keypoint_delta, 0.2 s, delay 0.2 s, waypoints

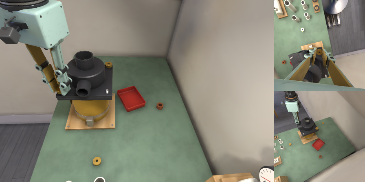R -214 353 362, 2 100 3, -96 2 29, 26. Camera 581, 7 70 71, 100 -9 0

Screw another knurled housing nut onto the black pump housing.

R501498501509500497489500502
